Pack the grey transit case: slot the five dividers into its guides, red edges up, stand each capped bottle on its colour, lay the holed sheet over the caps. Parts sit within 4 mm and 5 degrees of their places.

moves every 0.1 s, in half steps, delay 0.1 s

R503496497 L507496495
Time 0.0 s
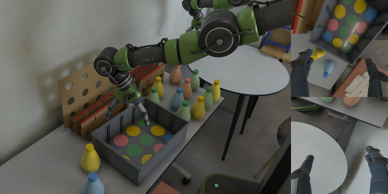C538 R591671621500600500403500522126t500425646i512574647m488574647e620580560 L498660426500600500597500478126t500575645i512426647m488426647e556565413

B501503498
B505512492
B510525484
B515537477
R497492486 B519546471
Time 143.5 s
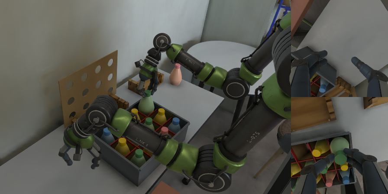C538 R517676486503600501571497571020t500481645i512518647m488520646e605641467 L463674387500600500400500497060t500539646i512462647m488462646e560643364

R503560500
R503540500
R502526499t500509497i500493498m500492497
R502514499t500503499i500497499m500497499
R502508499t500499500i500501500m500501500
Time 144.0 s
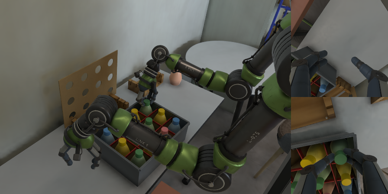C538 R517688486503600501571497571020t500481645i512518647m488520646e608642466 L463674387500600500400500497060t500539646i512462647m488462646e560643364

Rt500498500i500502500m500502500
Rt500497500i500503500m500503500
Rt500496500i500504500m500504500
Rt500490500i500510500m500509500
hold
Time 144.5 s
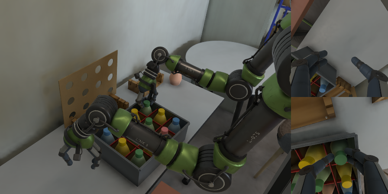C538 R517689486503600501571497571028t500477645i512521647m488523646e608642466 L463674387500600500400500497060t500539646i512462647m488462646e560643364

Rm500504500
R503496500
R503480500
R505460504
R517442532500506500500
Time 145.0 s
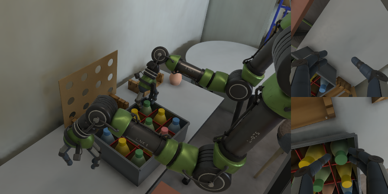C538 R517689486503600501571497571044t500469645i512530647m488530646e608642466 L463674387500600500400500497060t500539646i512462647m488462646e560643364

R536436568500512500500
R557450609498518501500
R574470636498522501500
R584488654498524501500
R587494661500526500500
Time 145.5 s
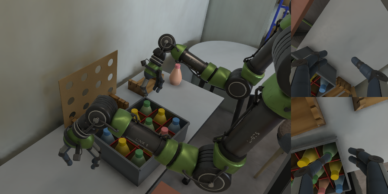C538 R524679500502600500576498565044t500469645i512530647m488530646e609642470 L463674387500600500400500497060t500539646i512462647m488462646e560643364

R586498664500526500500
R585498663503526500500
R587500661503528500500
R587498661503528500500
R587498661501526502500
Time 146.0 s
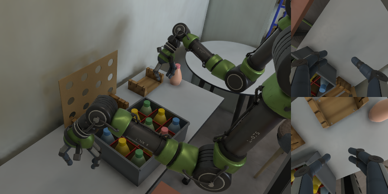C538 R540678532501600500587499550044t500469645i512530647m488530646e612640479 L463674387500600500400500497060t500539646i512462647m488462646e560643364

R586498660501526502500
R580498649501524502500
R574498636503522500500
R563498614502520499500
R551500594502516499500
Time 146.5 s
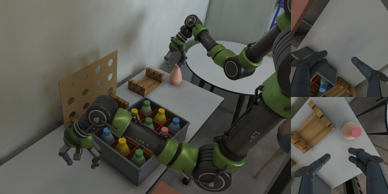C538 R556678563500600499594500534044t500469645i512530647m488530646e613635494 L463674387500600500400500497060t500539646i512462647m488462646e560643364

R537504567500512500500
R526506543
hold
R507502510503502500500
hold
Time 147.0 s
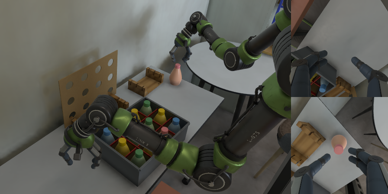C538 R563680577500600499596500527044t500469645i512530647m488530646e614631503 L463674387500600500400500497060t500539646i512462647m488462646e560643364

R502498499
hold
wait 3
R500498497
R499498496
hold
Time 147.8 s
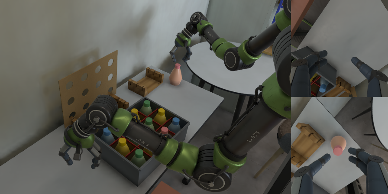C538 R564680577500600500596500526044t500469645i512530647m488530646e614631502 L463674387500600500400500497060t500539646i512462647m488462646e560643364

hold
hold
R500516497
R500536497
R500550497
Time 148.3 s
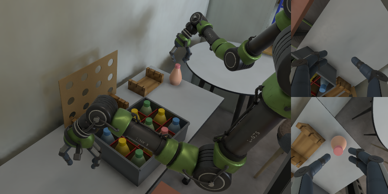C538 R563681577500600500596500526044t500469645i512530647m488530646e614631502 L463674387500600500400500497060t500539646i512462647m488462646e560643364

R500552497t500504500i500495500m500496500
R500540497500500500500t500512500i500488500m500488500
R500528497i500488500
Rt500502500i500498500m500499500
Rt500504499i500496499m500496499
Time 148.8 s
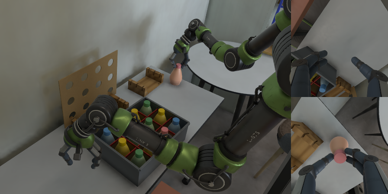C538 R563690577500600500596500526024t500479645i512520647m488520647e614631502 L463674387500600500400500497060t500539646i512462647m488462646e560643364

Rt500509497i500492497m500493498
R502496499t500514495i500489496m500489497
R502478499t500512496i500490497
R502452499
R500416497
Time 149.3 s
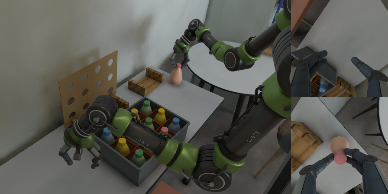C538 R563689577500600500596500526021t500481644i512519646m488519646e614631502 L463674387500600500400500497060t500539646i512462647m488462646e560643364

R499386491
R492364481500498500500
R483358465500496500500
R471366445500494500500
R458384422499492498500
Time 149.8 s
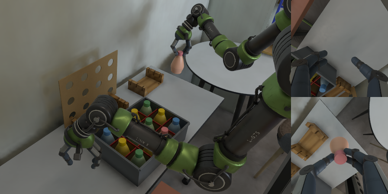C538 R561666574500600500596500528021t500481644i512519646m488519646e613631502 L463674387500600500400500497060t500539646i512462647m488462646e560643364

R444410400499490498500
R435434384497488500500
R431460375498488501500
R428476370498488501500
R426490367500488500500
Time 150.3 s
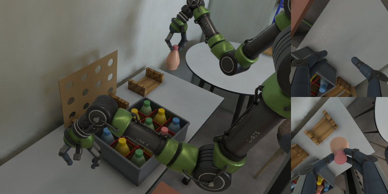C538 R550651554500600500594500534021t500481644i512519646m488519646e609633496 L463674387500600500400500497060t500539646i512462647m488462646e560643364

R426494367500486500500
R426498367500486500500
R426498367498486501500
R426498367498486501500
R426498367498486501500
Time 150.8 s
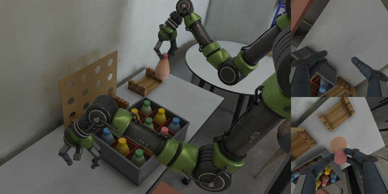C538 R534650528500600500590500543021t500481644i512519646m488519646e605637485 L463674387500600500400500497060t500539646i512462647m488462646e560643364

R424500365498486501500
R424500365498486501500
R426498367498486501500
R426498367498488501500
R426498367500488500500
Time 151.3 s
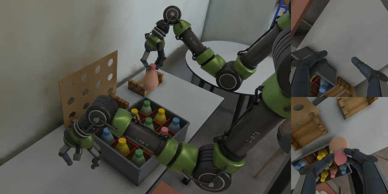C538 R519650502500600500586500551021t500481644i512519646m488519646e600638475 L463674387500600500400500497060t500539646i512462647m488462646e560643364

R426498367500486500500
R426498367500486500500
R427498368498486501500
R427498368500486503500
R430500373500488503500
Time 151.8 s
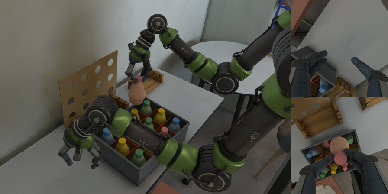C538 R504650476501600500581499559021t500481644i512519646m488519646e592635467 L463674387500600500400500497060t500539646i512462647m488462646e560643364

R437504386500488503500
R448510405498490501500
R466516434
R480520461
R492516481
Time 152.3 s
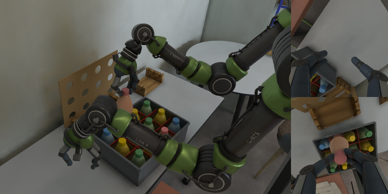C538 R492652456501600500577499564020t500481644i512519646m488519646e585632460 L463674387500600500400500497060t500539646i512462647m488462646e560643364

hold
hold
hold
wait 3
R504498502
R505498504
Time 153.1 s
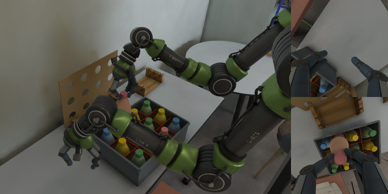C538 R492654454500600500577500564020t500481644i512519646m488519646e584632459 L463674387500600500400500497060t500539646i512462647m488462646e560643364

hold
hold
R503498500
Rt500510497i500490497m500490497
hold
R502502499
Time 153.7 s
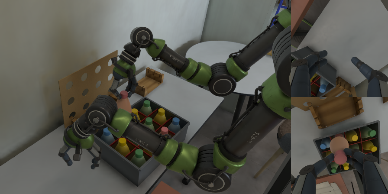C538 R492654455500600500577500564021t500481644i512519646m488519646e585632460 L463674387500600500400500497060t500539646i512462647m488462646e560643364

R498522497502500496500
R493546493503500493500
R493570493503500493500
R495588496
R500600500
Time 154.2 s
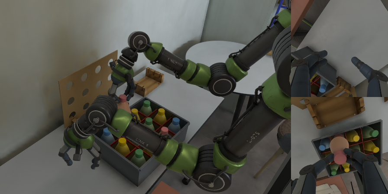C538 R491660454503600501576497564020t500480645i512518646m488518646e584632459 L463674387500600500400500497060t500539646i512462647m488462646e560643364

R503608500
R504604502
R506596501
R503578500
R503560500
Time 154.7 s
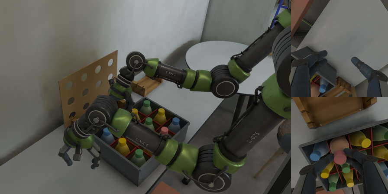C538 R490680454504600501576496564020t500480645i512518646m488518646e588634459 L463674387500600500400500497060t500539646i512462647m488462646e560643364

R503540500
R503526500t500508498i500493498m500493498
R503514500t500503499i500498499m500498499
R503508500t500499500i500501500m500501500
R503504500t500498500i500502500m500502500
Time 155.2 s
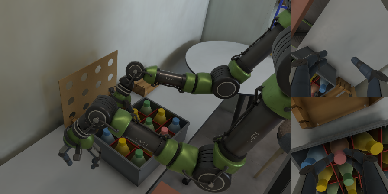C538 R490689454504600501576497564021t500480645i512518646m488519646e588634459 L463674387500600500400500497060t500539646i512462647m488462646e560643364

Rt500497500i500503500m500503500
Rt500496500i500504500m500504500
Rt500491500i500509500m500509500
Rt500493500
Ri500506500
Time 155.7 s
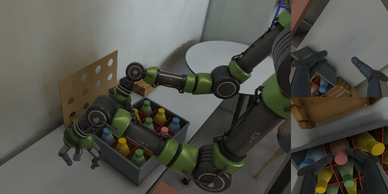C538 R490689454504600501576497564033t500474645i512524646m488524646e588634459 L463674387500600500400500497060t500539646i512462647m488462646e560643364

R503494500t500498500 L502496503
R503476500 L501490519500504500500
R508456504 L498482543501508502500
R535438522 L496468581501514502500
R569430547 L493456615501518502500
